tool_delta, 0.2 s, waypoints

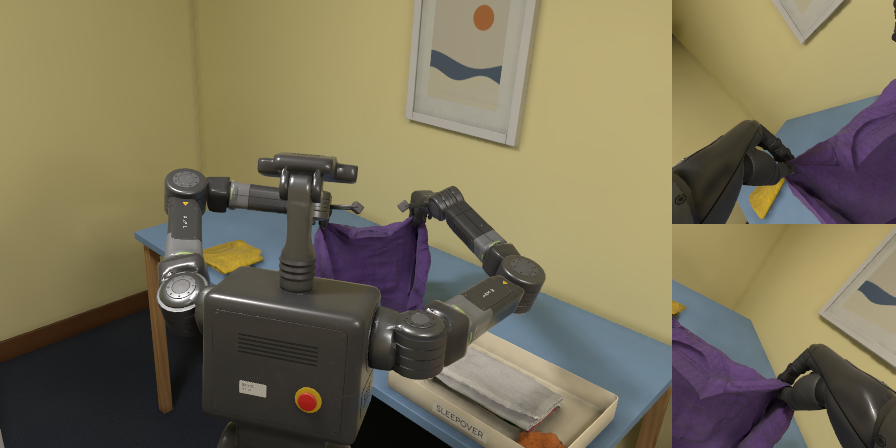R 241 689 1632, -8 88 46, -17 -47 87, 0, tips 14 43 124, 22 51 126, 8 52 128, -12 47 122, -28 49 109. L -12 689 1602, 1 88 47, -2 47 -88, 0, tips 17 -42 125, 23 -52 126, 8 -50 126, -13 -47 122, -28 -49 109. Base. Camera 1721, 1 40 92, 100 -3 0

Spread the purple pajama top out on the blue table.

R499508526500500500500t505531484i497481491m497487493r500501500l500500500 L497492526500500500500t502466483i496518492m496512494r500500500l500500500 B500500500
